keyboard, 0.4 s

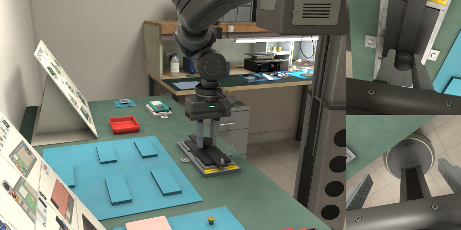R 114 181 1094, 0 100 0, 6 0 100, 110. L 91 346 806, 0 100 1, -95 0 -31, 27. Camera 390, 0 32 95, 100 0 0

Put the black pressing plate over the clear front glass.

L> d1 z54
